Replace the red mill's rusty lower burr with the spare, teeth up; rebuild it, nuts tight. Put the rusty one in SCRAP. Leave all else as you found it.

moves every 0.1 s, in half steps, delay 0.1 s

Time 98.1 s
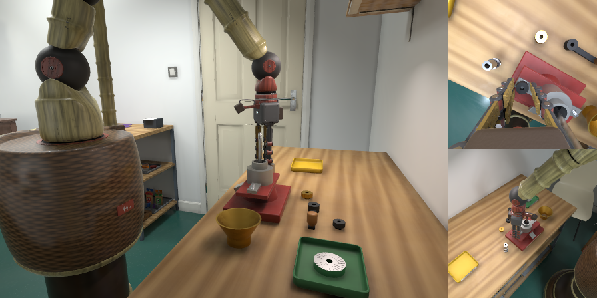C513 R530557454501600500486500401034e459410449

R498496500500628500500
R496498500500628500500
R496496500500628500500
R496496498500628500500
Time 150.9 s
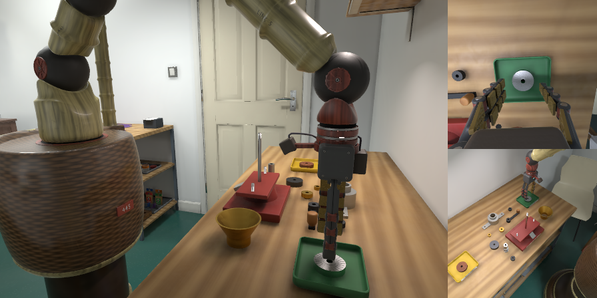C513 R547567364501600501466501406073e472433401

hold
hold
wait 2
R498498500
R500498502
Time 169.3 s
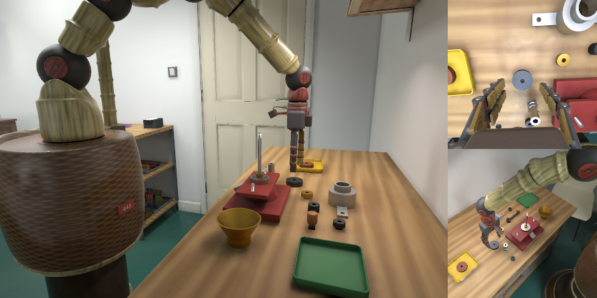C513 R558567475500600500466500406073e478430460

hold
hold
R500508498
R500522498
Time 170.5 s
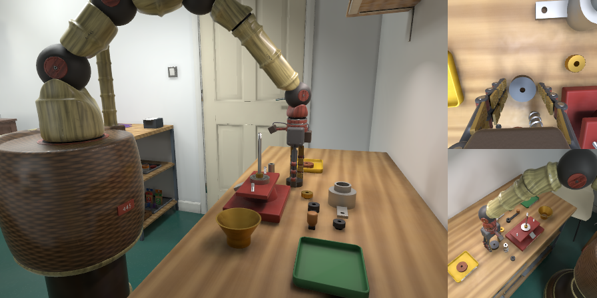C513 R558578475501600500466501406059e481437460

hold
R498496500
hold
hold
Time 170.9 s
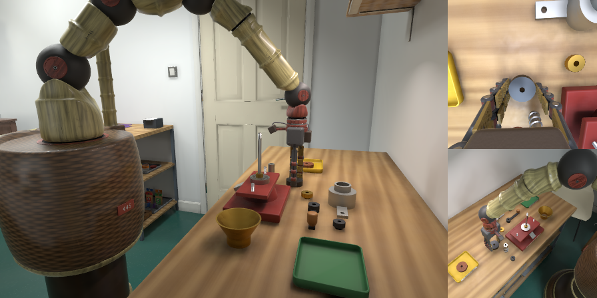C513 R558578475501600500466501406054e482437460

hold
R498478500
R496456498
R496420496
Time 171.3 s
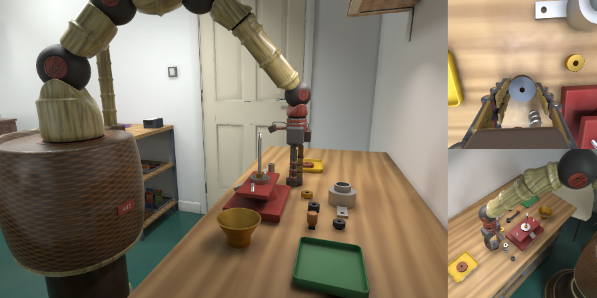C513 R558575475501600500466501406054e480435460

R488392490
R482372484
R477366475
R469370465
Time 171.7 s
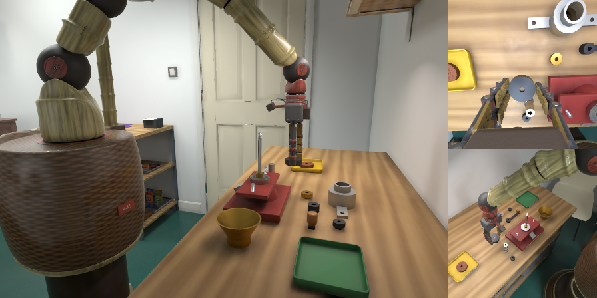C513 R555553472501600501466501406054e471420457

R459376455
R445388443
R438396431
R428414420
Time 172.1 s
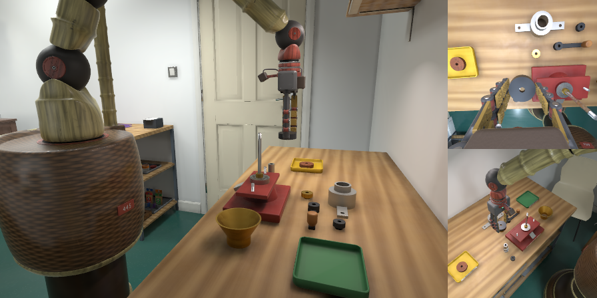C513 R545531461502600501466501406054e456404451

R422430414
R418454412
R422470414
R434488428
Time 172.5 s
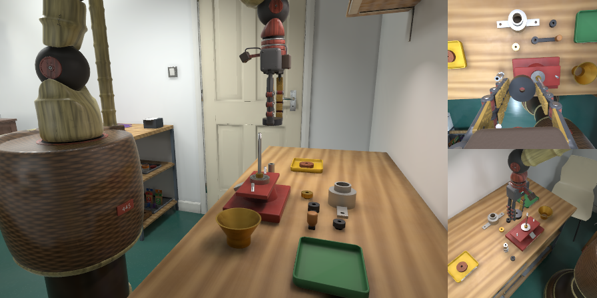C513 R530521444502600501466501406054e441394443

R451500447
R471512469
R484516484
R492510494
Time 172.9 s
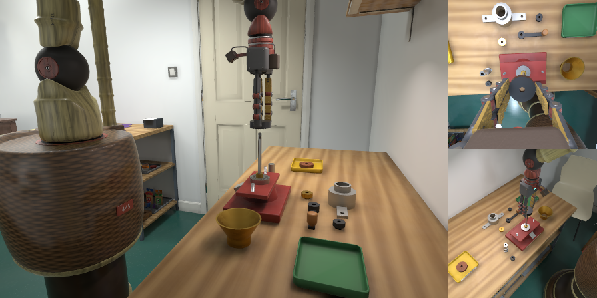C513 R524523437501600500466501406054e438393441

R496500498
hold
hold
hold
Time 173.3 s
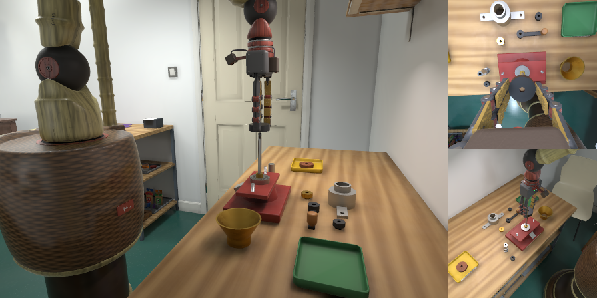C513 R523524437501600500466500406054e438393441

R498498498
R500502498
R498508498
R498514498
R496530498
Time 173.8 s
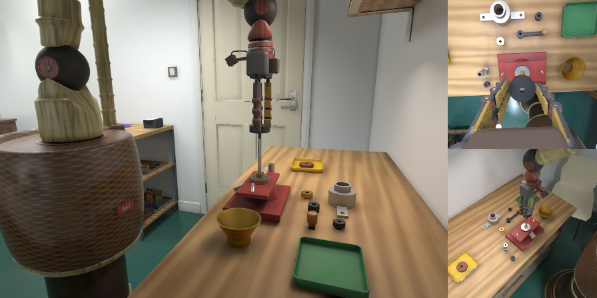C513 R524526436501600500466500406054e439394441

R496548498
R496572500
R498586500
R498588500
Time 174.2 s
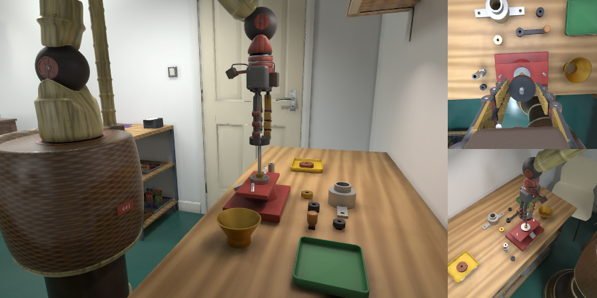C513 R524538436500600500466500406054e447400440

R496578500
R496556500
R496538500
R498522498
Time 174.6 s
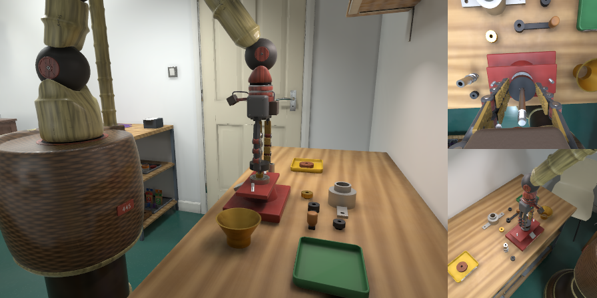C513 R524553436500600500466500406054e454406440

R496520498500500500515
hold
R498502500
hold
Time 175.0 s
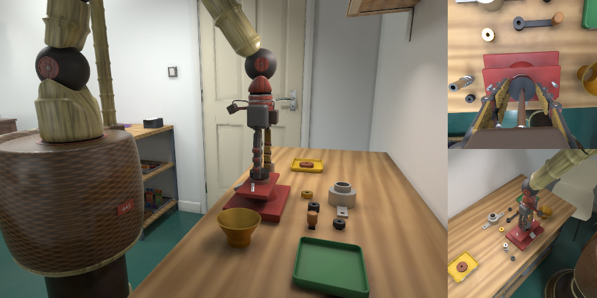C513 R524557436500600500466500406056e455408440

R496498500
hold
hold
hold
R496478500
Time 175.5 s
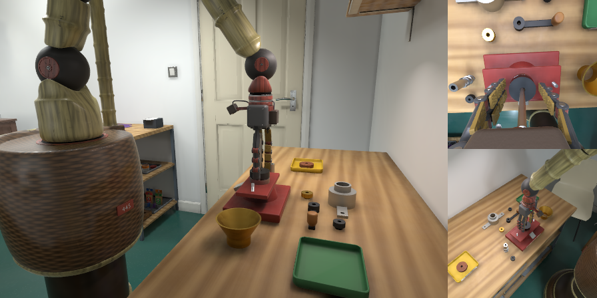C513 R524557436500600500466500406069e456408440

R496454500
R498416498
R498390498
R498378498
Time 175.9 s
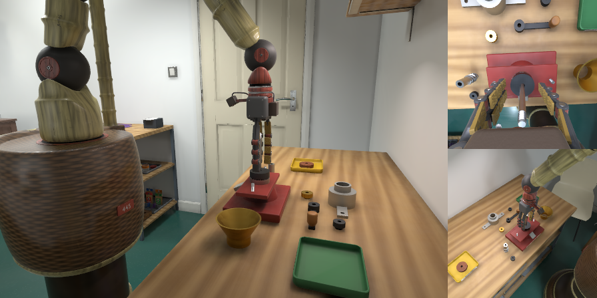C513 R524546436501600500466500406069e448401440

R496384500
R498406500
R502432498500500500492
R518462496
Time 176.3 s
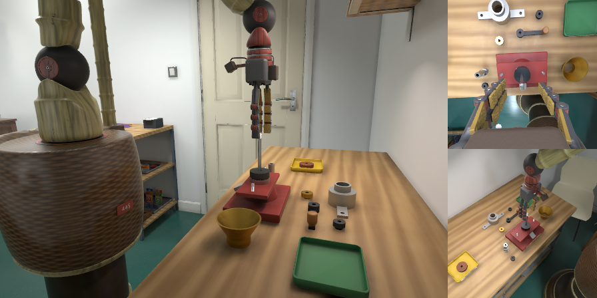C513 R523525436501600500466501406069e438393441

R540482497
R572502498
R600520496
R618532495
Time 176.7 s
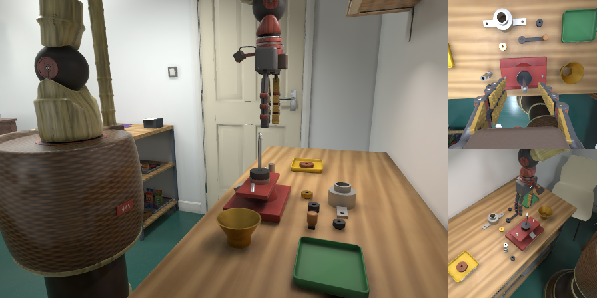C513 R534523436500600500466500406069e449398440

R624542493
R622550495
R618556495
R612568495
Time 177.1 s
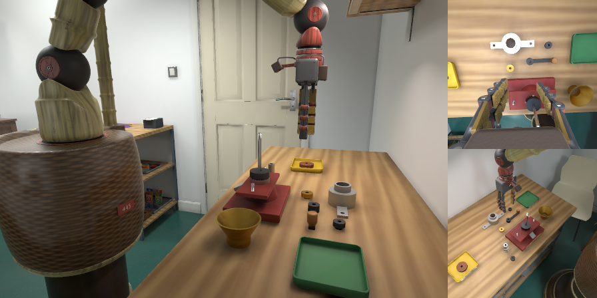C513 R563535435499600500466500406061e470415439

R602576494
R578582496
R554576497
R526558499
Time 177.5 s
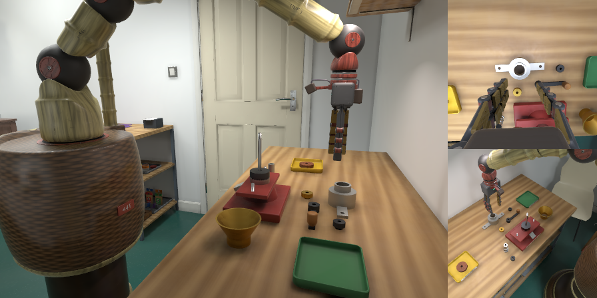C513 R579549434499600500466500406061e485435439

R510536500
R500514500
hold
hold
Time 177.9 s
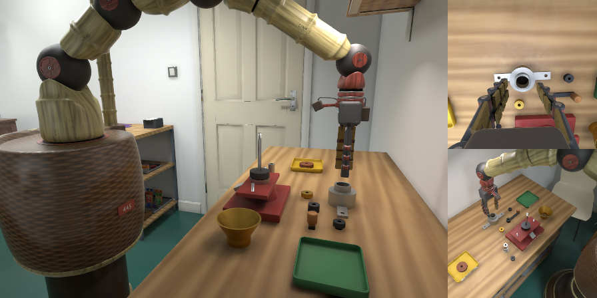C513 R582556434501600500466500406061e487438439

R498510498
R498524498
R496538500
R498542500
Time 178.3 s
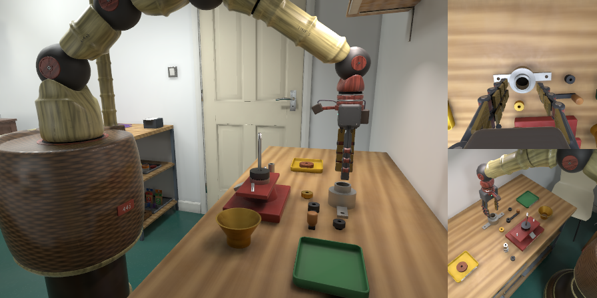C513 R582560434501600500466500406061e488441438

R498536500
R498528500500500500473
R496512500
R496504500
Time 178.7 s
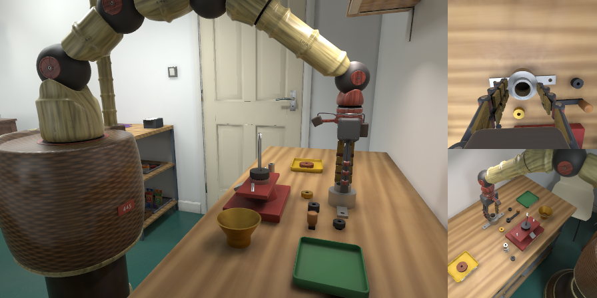C513 R582568434500600500466500406061e490445438

hold
R496498498
hold
hold
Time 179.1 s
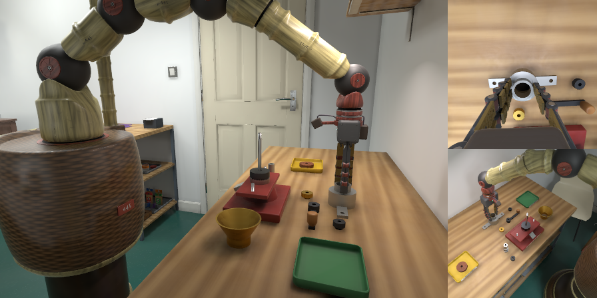C513 R582568434501600500466500406043e490445438

hold
hold
R496480500
R494456500
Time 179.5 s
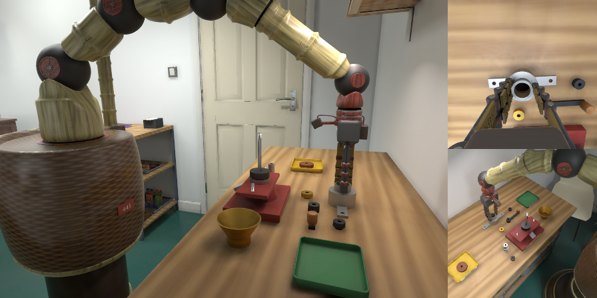C513 R582568434501600500466500406042e490445438

R490418500
R478388500
R460372501
R444368501
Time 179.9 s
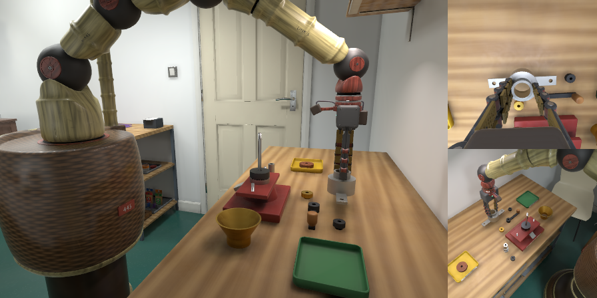C513 R578549434501600500466500406042e483431439

R428376502
R416384502
R402398504
R390408504
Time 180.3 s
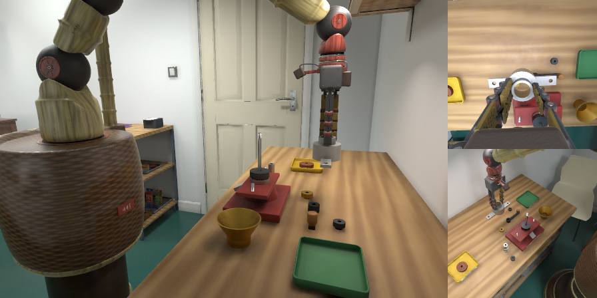C513 R565529435502600500466501406042e466410440

R380422503
R376432503
R376448503
R386462503
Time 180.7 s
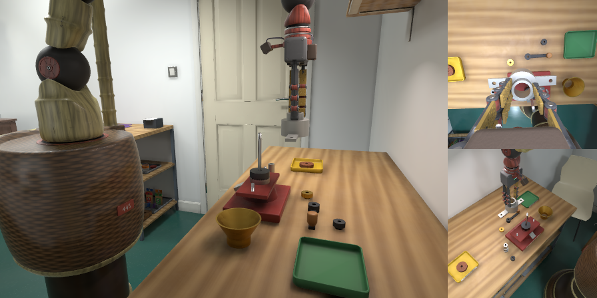C513 R538514436502600500466501406042e444395441

R408482502
R434498503
R462520501
R484540500
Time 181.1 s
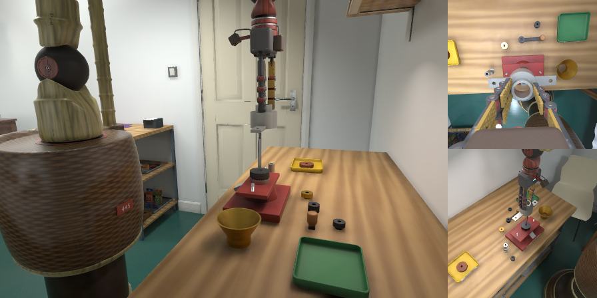C513 R524512437501600500466500406042e433390441

R496570498
R498592500
R494594500
R496578500
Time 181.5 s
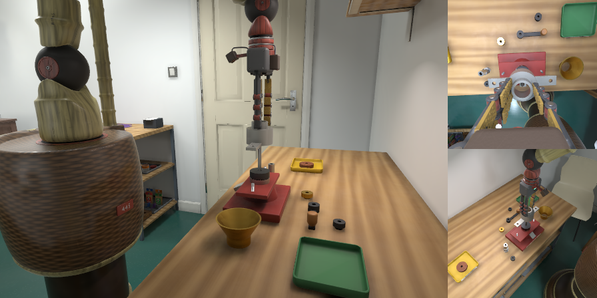C513 R524528437500600500466500406042e442396441

R496554500
R496536500
R496516498
hold
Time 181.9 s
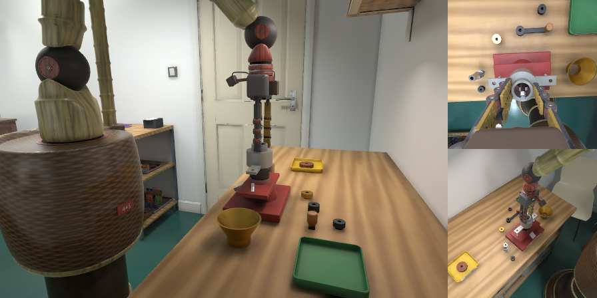C513 R524540437500600500466500406042e446399440

hold
R498494500
hold
hold
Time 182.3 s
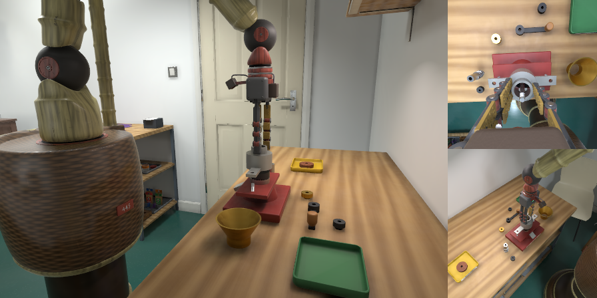C513 R524540437501600500466500406042e446399440

R498502498
R498508498
R498512498
R498512498
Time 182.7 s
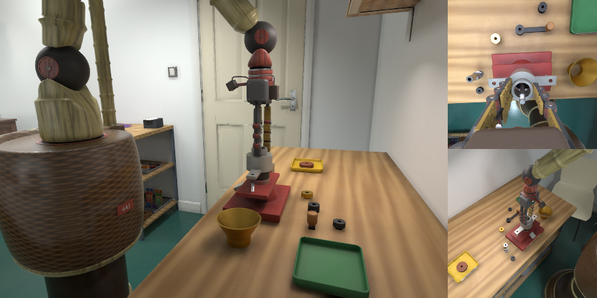C513 R524542436501600500466500406042e447400440

R498514498
R496518498
R496522500
R496524500
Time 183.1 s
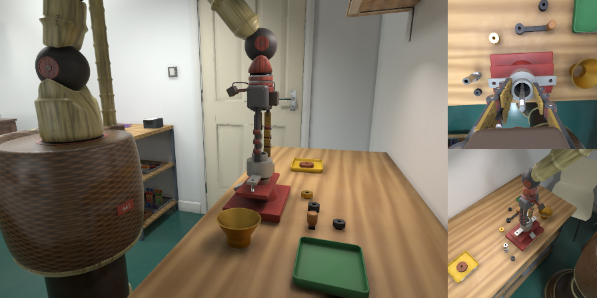C513 R524547436500600500466500406042e450402440

R498522500
R498516498500500500515
R498506498
hold
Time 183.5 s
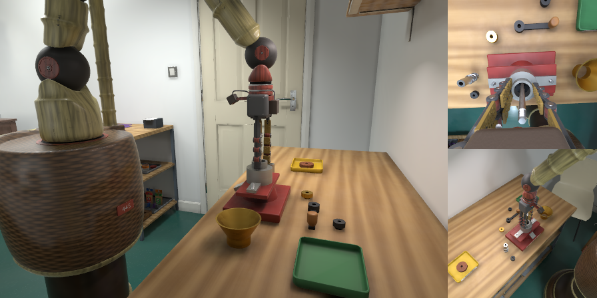C513 R524551436500600500466500406043e452404440

R498498500
R498498500
hold
hold
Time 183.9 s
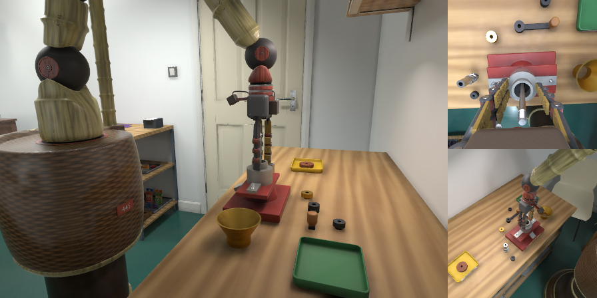C513 R524551436500600500466500406058e452405440

hold
R496490500
R496480500
R498452498
R498424498
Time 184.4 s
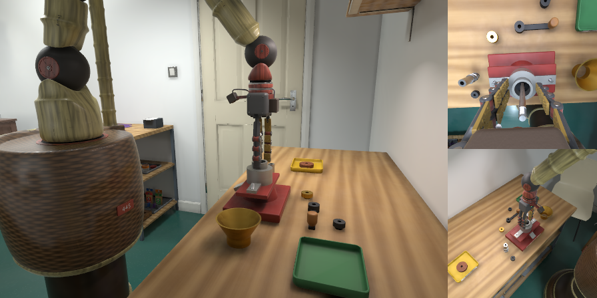C513 R524547436500600500466500406058e450403440

R498398498
R494392500
R496406500
R496430502500500500481
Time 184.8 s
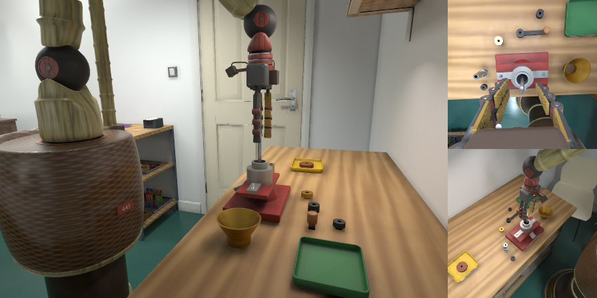C513 R524526436501600500466500406058e439394441

R500454518
R499470542
R498490578
R496508606
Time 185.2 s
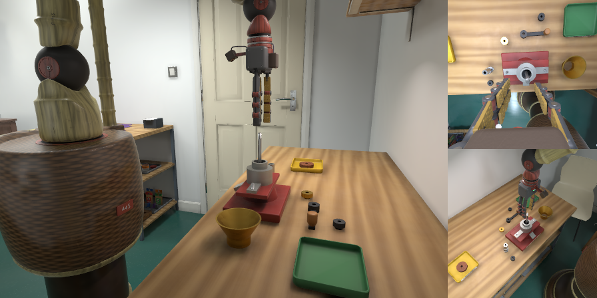C513 R524521445501600500466500406044e436392444

R493530622
R495548622
R496572610
R498592594
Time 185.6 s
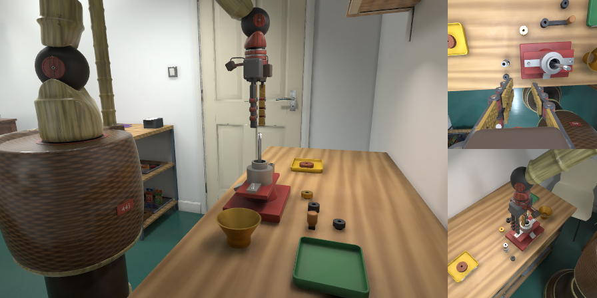C513 R524533471501600499466499406039e442396454

R496610576
R497618558
R495616538
R498604522
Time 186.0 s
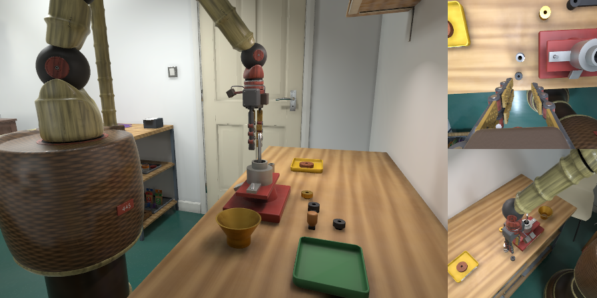C513 R524554482500600499466499406039e454408462

R496584508
R498558502
R496530498
R498508498
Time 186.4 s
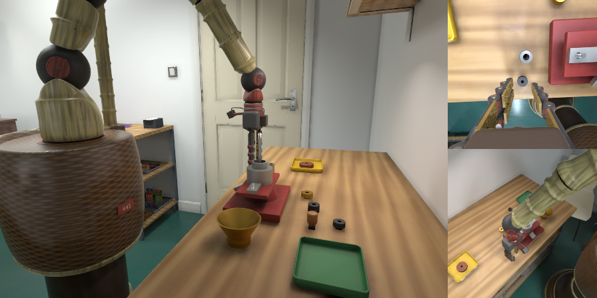C513 R524567484501600500466500406039e460415465

hold
hold
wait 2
R500498500
hold
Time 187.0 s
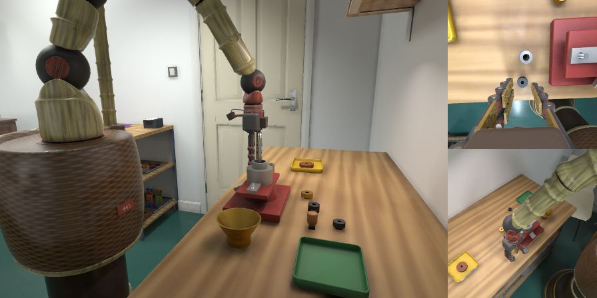C513 R524567483501600500466500406039e461416464

hold
hold
R496516498
R496534498
R496546498
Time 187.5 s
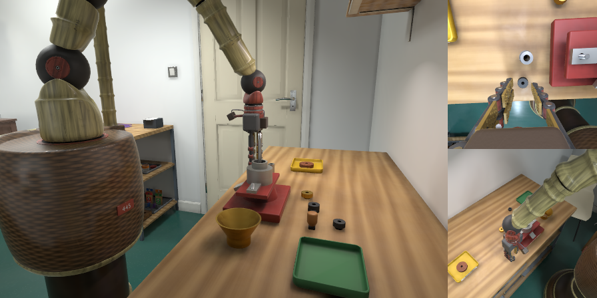C513 R524571483501600500466500406039e463418465

R498538500500500500476
R496524500
R496508500
hold
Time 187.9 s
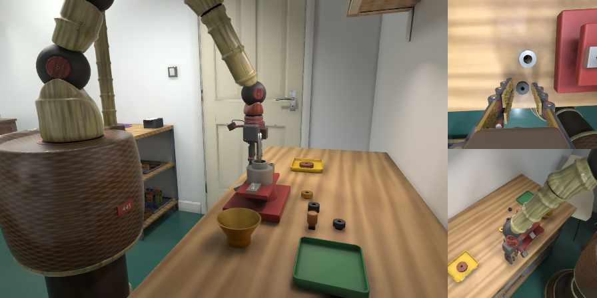C513 R524577484500600500466500406039e465422466

hold
hold
hold
hold
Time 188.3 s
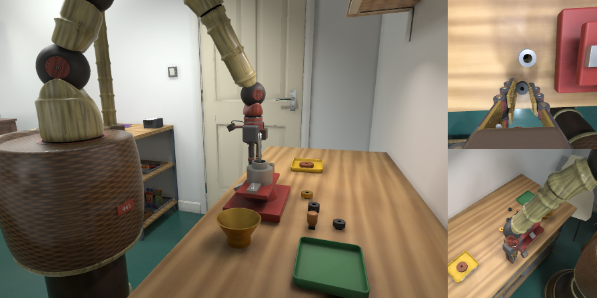C513 R524577484501600500466500406025e465422466

hold
hold
R498482498500474500500
R498464498500446500500
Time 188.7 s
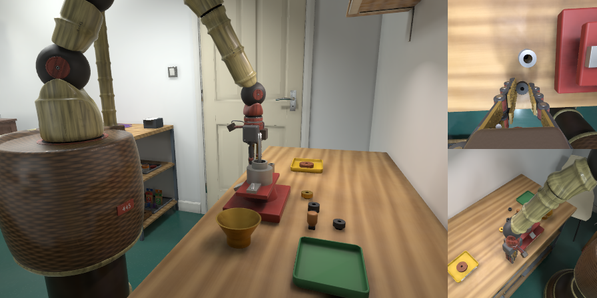C513 R524577484501600500467500406024e465422466

R498444498500420500500
R496438496500406500500
R498434492500398500500
R500436490500396500500
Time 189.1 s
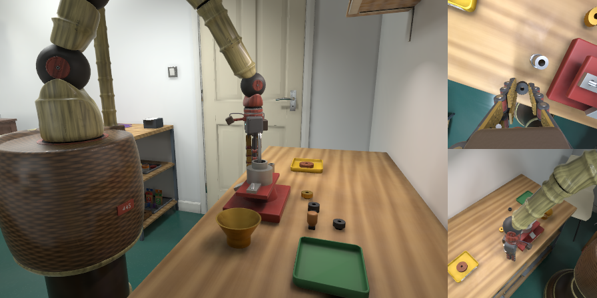C513 R524567483501600500523500403024e459414464

R502436486498396500500
R502438484498398500500
R502438480500398502500
R503440474500396502500
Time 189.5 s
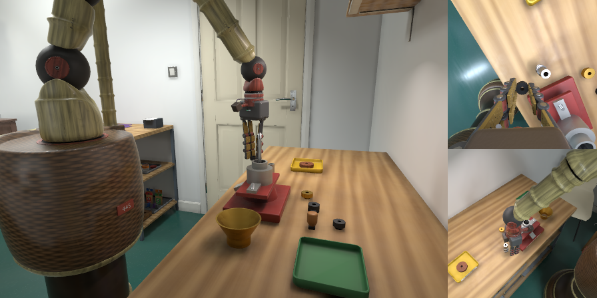C513 R524555480501600500582499442024e454407461

R505444466500396500500
R505452460498396500500
R507460452498396500500
R509470446500396500500
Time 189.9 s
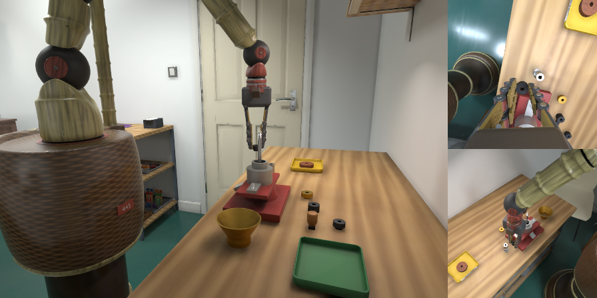C513 R526544472501600500598499520024e450403456

R511486442500398500500
R511498440500398500500
R509510442498396500500
R507520446500398498500
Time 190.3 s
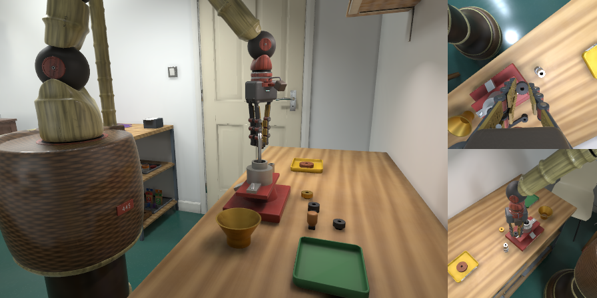C513 R529543462500600501567500574024e452403451

R505530460500412498500
R503532474500434498500
R500532486498462498500
R498528494
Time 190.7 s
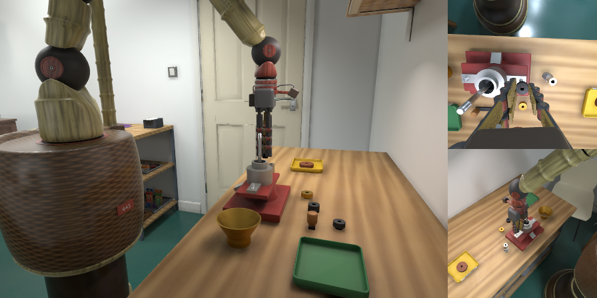C513 R530550454501600500516500599024e455406448

R498516500
R498502500500500500500
hold
hold
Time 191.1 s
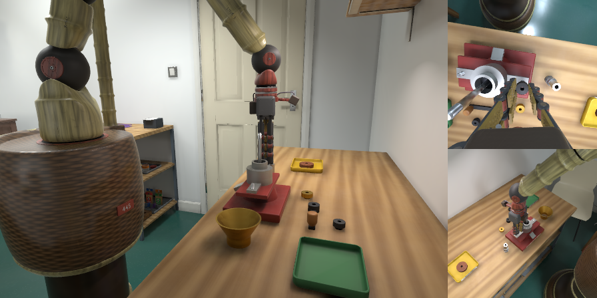C513 R530553454501600500515500599024e457408448

hold
R496500500
R496504502
R496510500
R496512500
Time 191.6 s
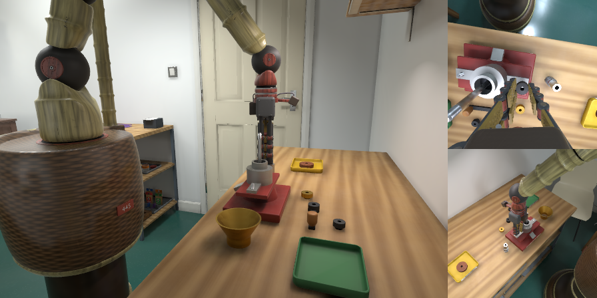C513 R530554454501600500515500599024e457408449

R496514498
R498514500
R498508500
hold
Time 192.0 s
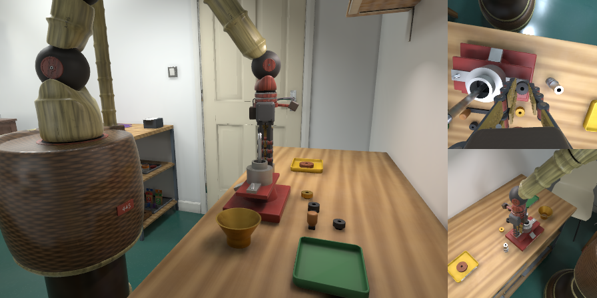C513 R530557454500600500515500599024e459410449

hold
R498498498500550500500
R498498498500600500500
R498498498500626500500
